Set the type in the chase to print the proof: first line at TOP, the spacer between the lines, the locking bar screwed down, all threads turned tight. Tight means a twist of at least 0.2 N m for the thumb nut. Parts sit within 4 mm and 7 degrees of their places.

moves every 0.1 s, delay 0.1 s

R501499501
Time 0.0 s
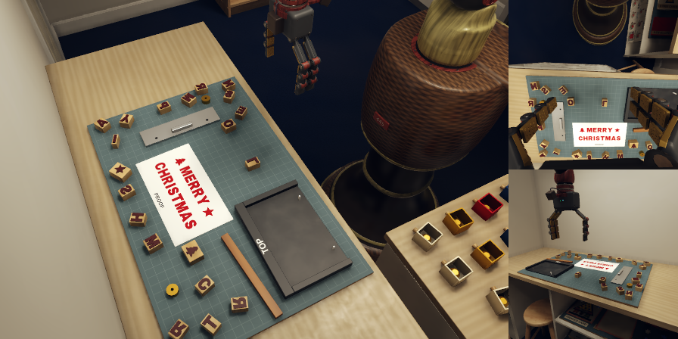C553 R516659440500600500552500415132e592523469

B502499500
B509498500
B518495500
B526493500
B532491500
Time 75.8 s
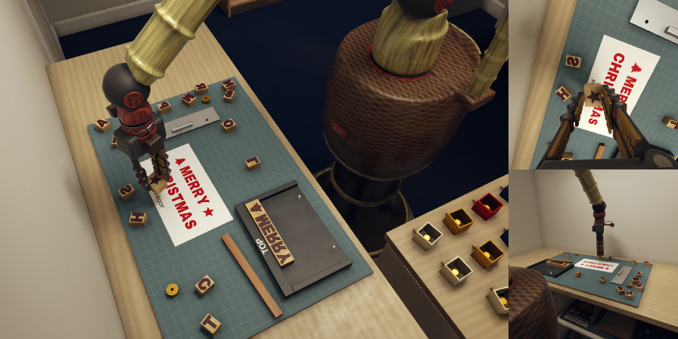C553 R440695390498600500563502578033e518563431

R550496469500507499500
R550497469500507499500
R550498469499508499500
R551499469499508499500
R551499469500507499500
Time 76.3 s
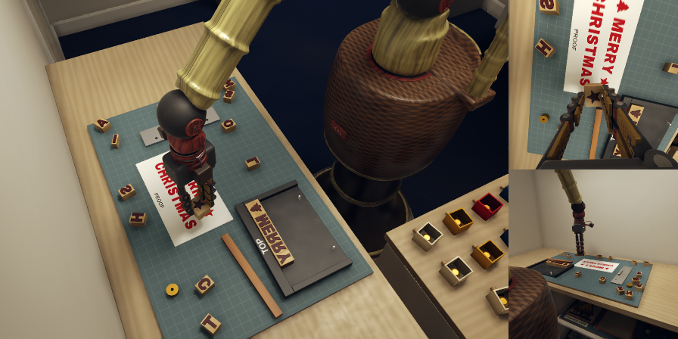C553 R470694372499600500574501567033e532556422

R550499469500507499500
R550500470499507499500
R550500469499507499500
R550501469499508500500
R550503470500508500500
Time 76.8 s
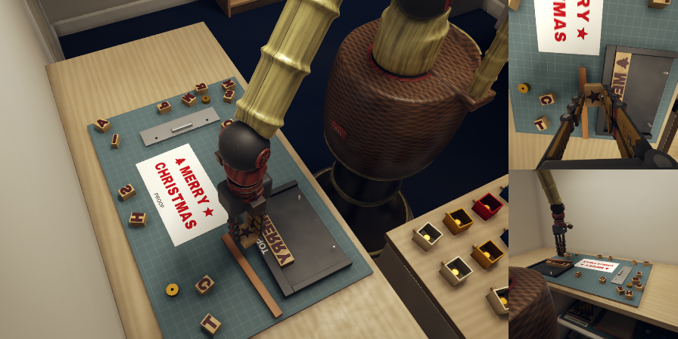C553 R497695355499600500583501556033e546553414

R545503473500506499500
R539504476499505499500
R527506483499504499500
R517507491499503499500
R507504497
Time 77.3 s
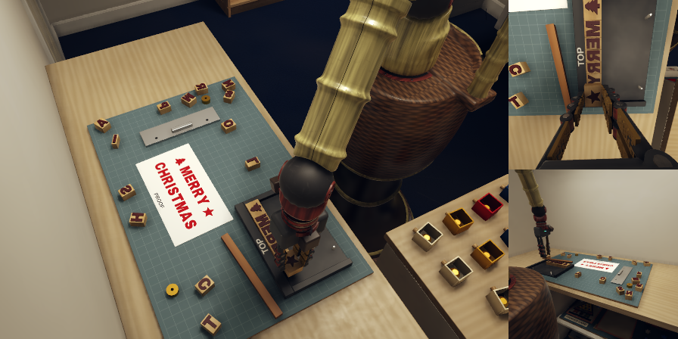C553 R519698341499600500588501547033e556554406

hold
hold
hold
hold
hold
R500498502
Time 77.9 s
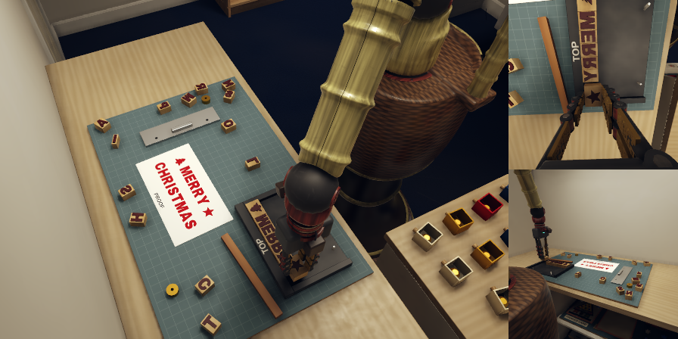C553 R520699340500600500589500546033e556555405

hold
hold
hold
R500499501
R499501500
R499504500
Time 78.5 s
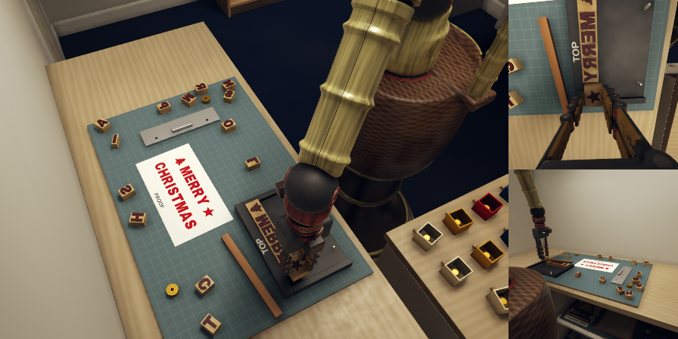C553 R520699340500600500589500546033e556555405

R500507501
R501510502
R501510502
R500507501
R499504500
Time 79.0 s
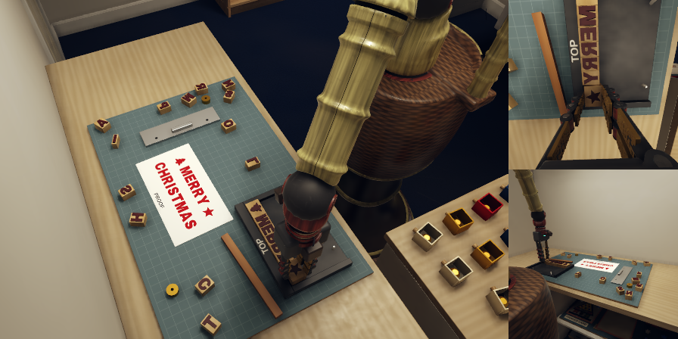C553 R520705340500600500589500546033e555558403

R498501500
R498499500500500501510
R499498501500500501507
R500498501
hold
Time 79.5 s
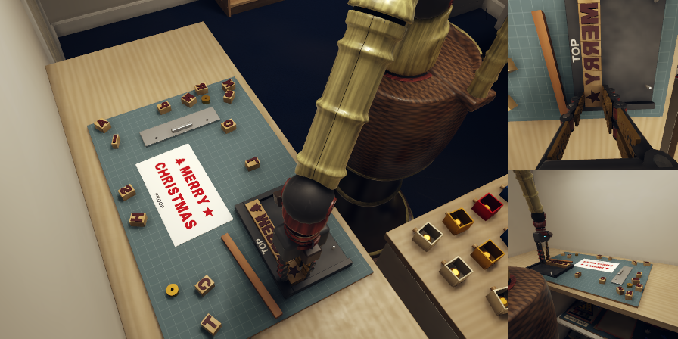C553 R519706339499600500589501546033e555559402

hold
hold
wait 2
R501491501
R500484501500500500490
R495484501500499500500
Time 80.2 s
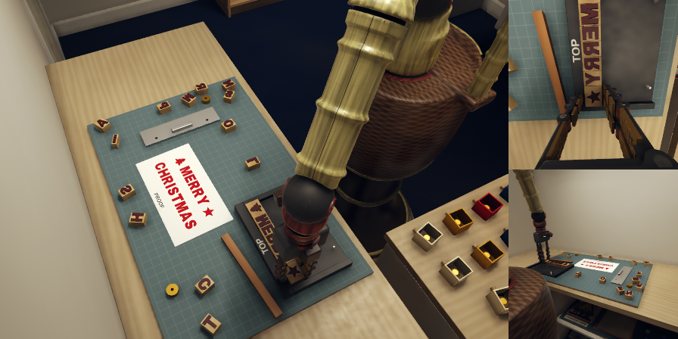C553 R519705339499600500589501546040e555559402

R488490503500498500500
R475495503500496499500
R465497503500495500500
R460499504500495500500
R462500504499495500500
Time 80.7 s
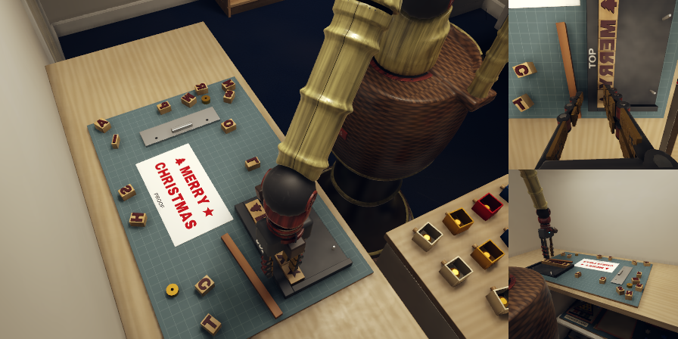C553 R510700340500600500587500550040e550558404

R472502503499496501500
R483504503500498501500
R493502501500499501500
hold
hold
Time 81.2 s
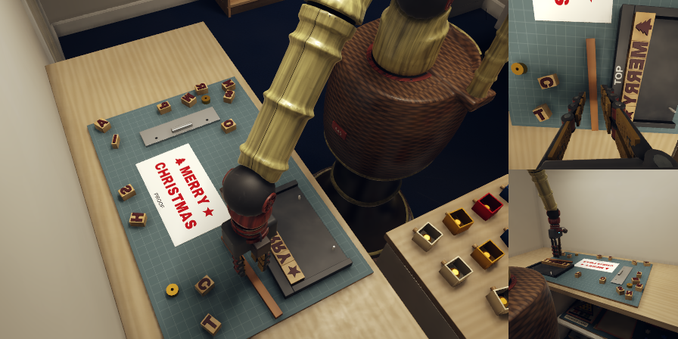C553 R496703341500600500583500555030e543563404

hold
R500502502
R500506502
R500512502
R500514502
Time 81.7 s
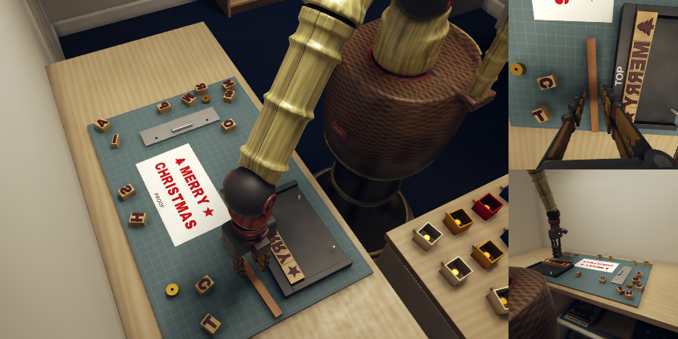C553 R496704341500600500583501555030e543564404

R501512502
R501507501
R501502501
hold
hold
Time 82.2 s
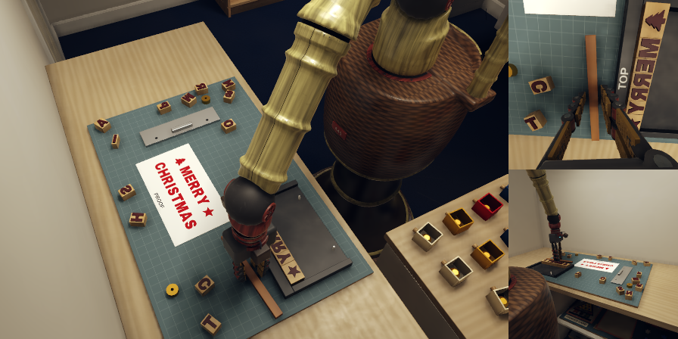C553 R496710341499600500583501555030e542567402

R500498502500500500482
hold
R500498501
hold
hold
hold
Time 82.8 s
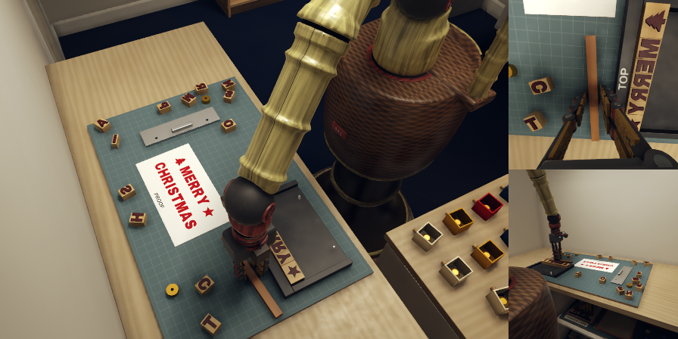C553 R496710341499600500583501555025e542567402

hold
hold
hold
R500498501499500500493
R500498501499500500504
hold
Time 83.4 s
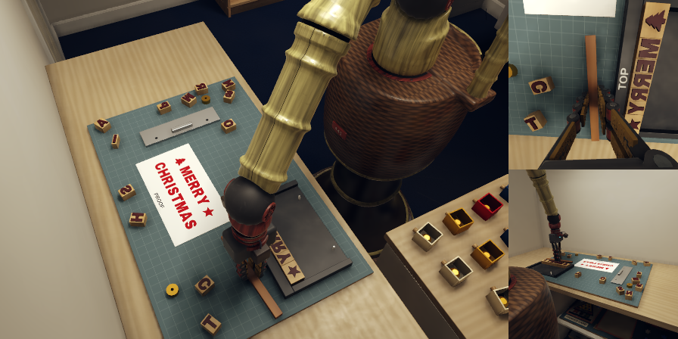C553 R496710341499600499584501555017e542567402

hold
hold
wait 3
R501492502
R501485502
R500479501
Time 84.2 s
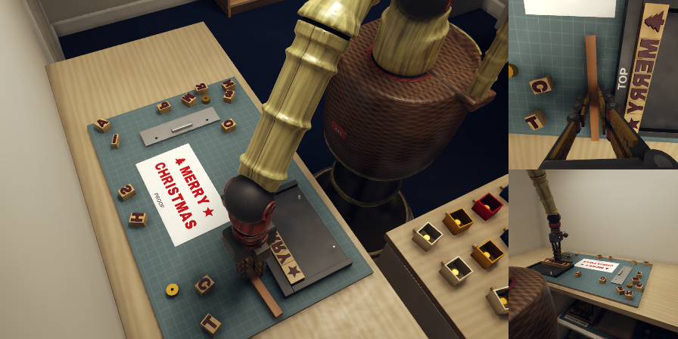C553 R496708341499600499583501555017e542567402

R501478502
R504482505
R509486509501501500500
R518491517501502500500
R525492524500503500500
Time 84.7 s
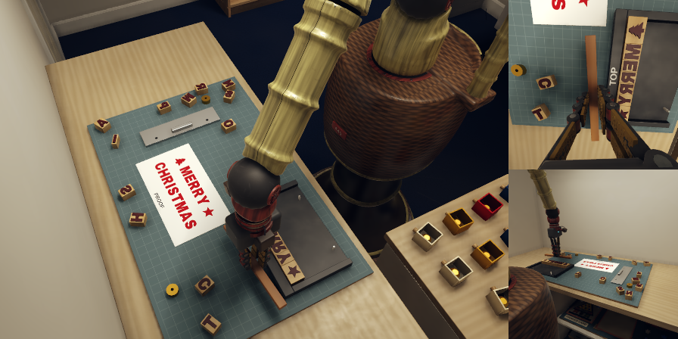C553 R499700343499600499584501554017e545560406

R531495532500504500500
R534496535500505500500
R533499533500505499500
R529501528501504499500
R520504520501503499500
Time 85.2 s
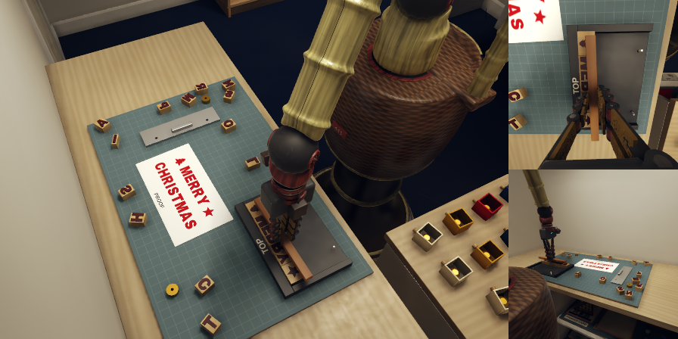C553 R515699359499600499588502548017e553550415

R513505512
R506503506
hold
hold
hold
R500501502498500499500
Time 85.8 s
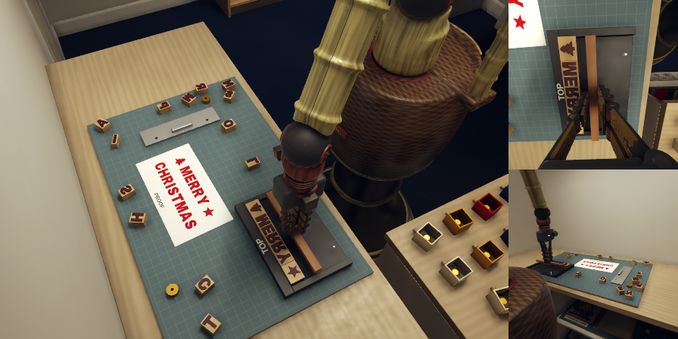C553 R520701363500600500589500546017e556548416

R500505502496500499500
R500508502496500499500
R499506502496500499500
R499504503
R499502504
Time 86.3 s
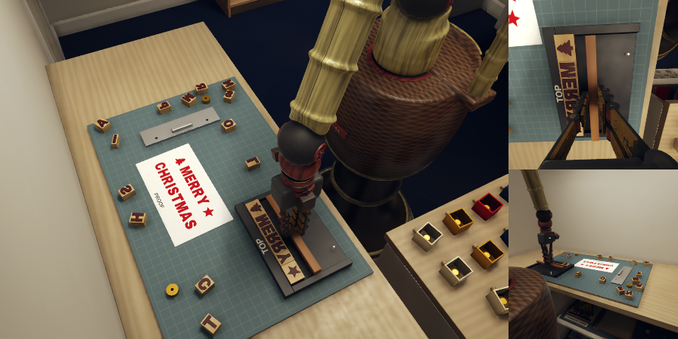C553 R519704364501600495589501546017e554550417

R500501504
R500500504
R500501502501500500500
R500503502503500501500
R500504501504500502500
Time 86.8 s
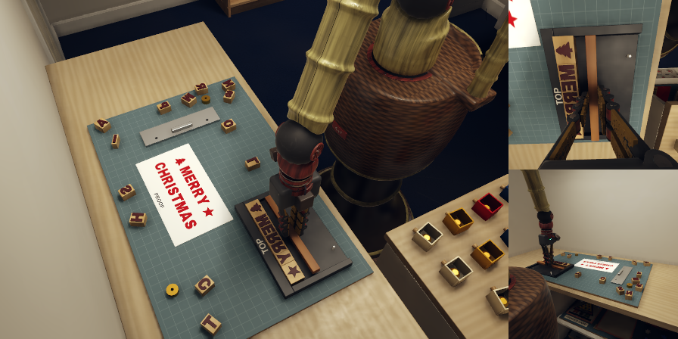C553 R519706364502600494589501546017e553550417

R501503501503500502500
R501501501
R501500501500500500510
R501499501500500500507
hold
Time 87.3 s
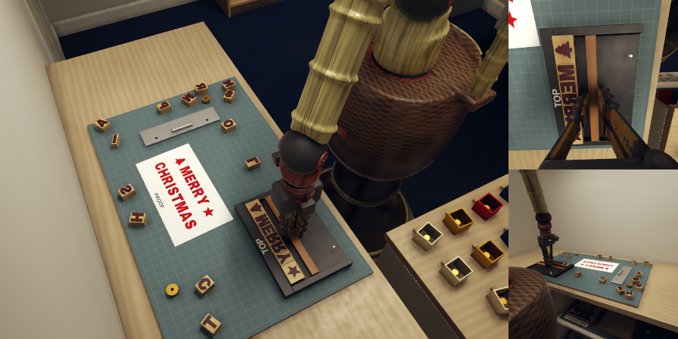C553 R519708364499600499589501546017e553552414

hold
hold
hold
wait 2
R500494501
R501489502
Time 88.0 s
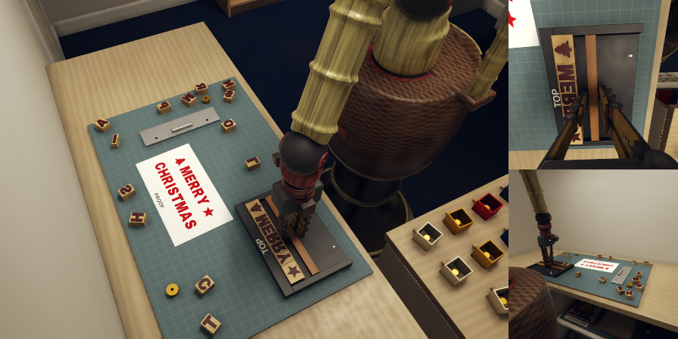C553 R519708364499600499589501546024e553552414

R505488504
R510491506
R517496509
R521499511
R517504509
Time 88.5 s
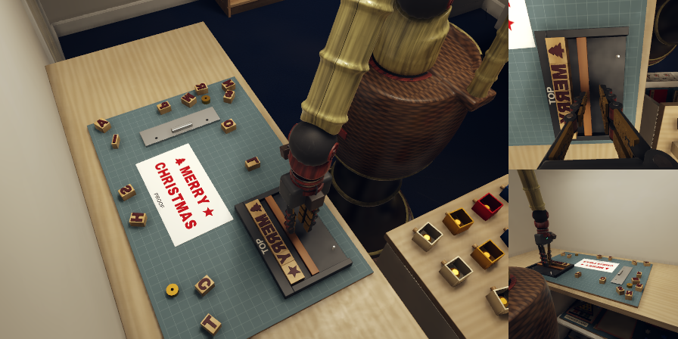C553 R524704367499600499589501546024e556549416

R509507505
R501507502
R498505500
R493501498
R490499496
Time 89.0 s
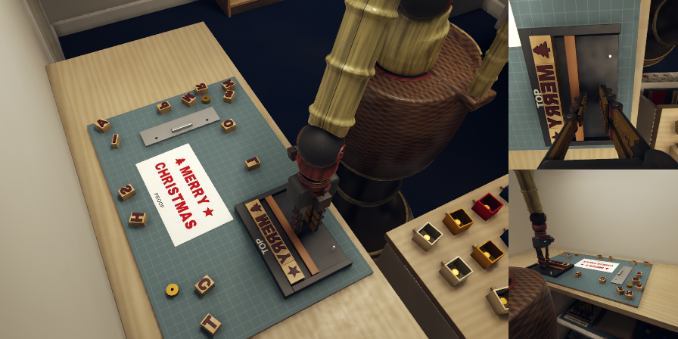C553 R527708368499600499589501546024e557550415

R490498496
R492499497
R494498497
R496498499
hold
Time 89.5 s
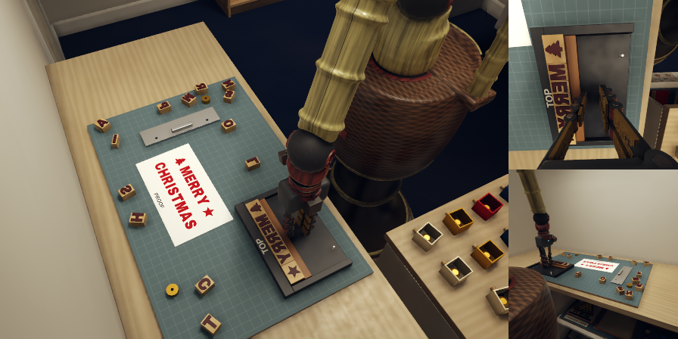C553 R522708365499600499589501546024e555551414

hold
R503498503
R506498504
R505498504
hold
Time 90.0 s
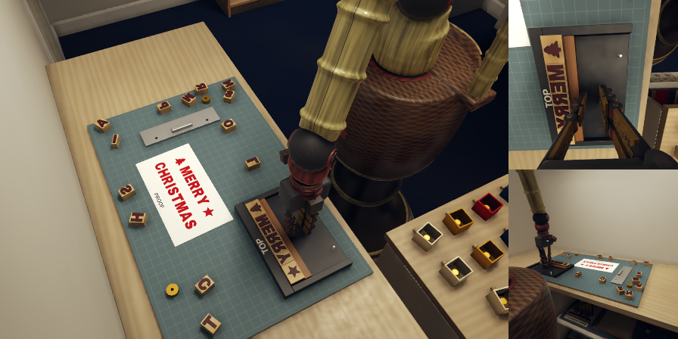C553 R523708366499600499589501546024e555551415

hold
hold
R501493501
R501488501500500500519
R500484501
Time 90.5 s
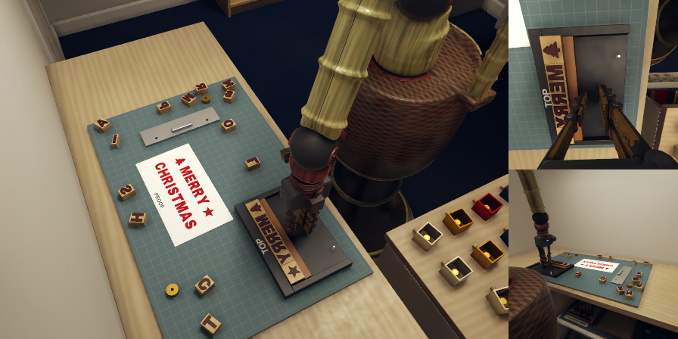C553 R524707366499600499589501546024e556550415

R500483501
R495484498500499500500
R489486494500498500500
R478489487500496500500
R468491480500495500500
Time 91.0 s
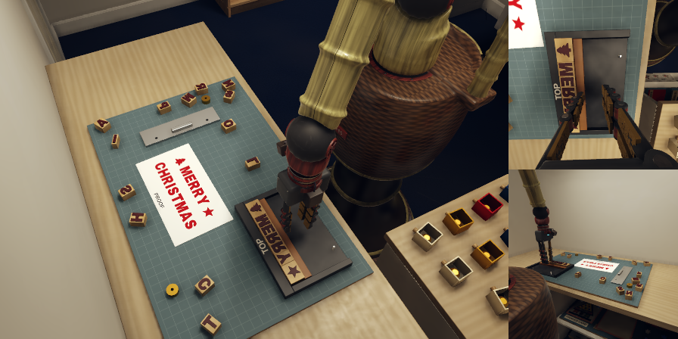C553 R520699364499600499588501548039e557547418

R459494475500493500500
R454496471500492500500
R452498471500492500500
R452498471500492501500
R452499471499491501500
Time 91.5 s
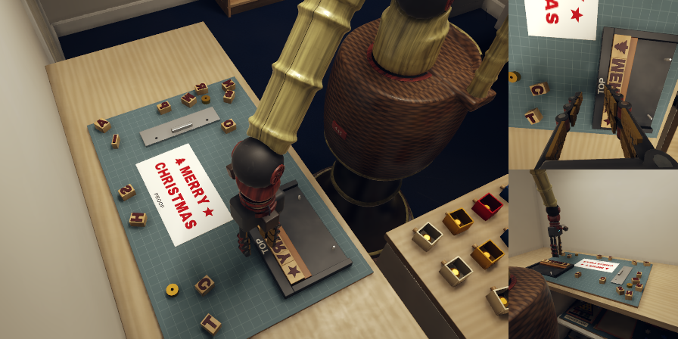C553 R497698349500600500581500559043e546555411

R453501471499491501500
R457504473499493501500
R463506477499494501500
R474508485499495501500
R485509491
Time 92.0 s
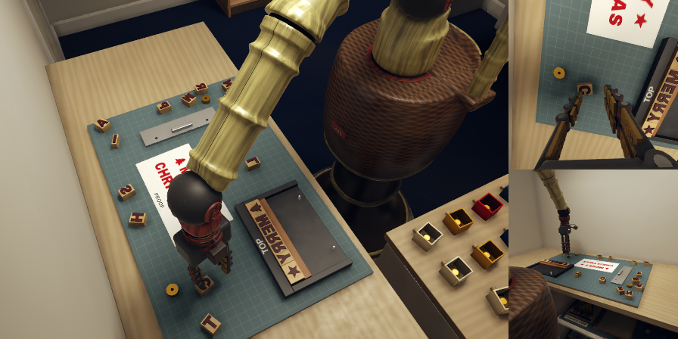C553 R475700335500600500572500570043e533571402

R494505497499499501500
R499500500
hold
hold
R501502501
